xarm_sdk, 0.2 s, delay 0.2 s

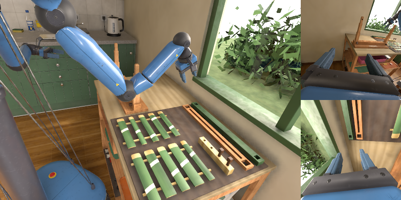R 530 -560 242, 48 -17 -86, -67 56 -49, 54. L 527 418 168, 54 -83 -14, -84 -55 0, 94. Base. Camera -319 -737 589, 78 35 -52, 45 -89 7
right.set_servo_cartesian([530.0, -560.4, 241.6, -150.4, 8.9, -124.8])
right.set_gripper_position(486)
left.set_servo_cartesian([527.3, 418.4, 168.4, 179.4, -81.8, -56.3])
left.set_gripper_position(850)
base.move(0.0, 0.0, 0.0)

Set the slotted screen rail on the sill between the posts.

right.set_servo_cartesian([513.9, -643.0, 211.9, -163.3, 19.4, -127.4])
base.move(0.0, 0.1, 0.0)
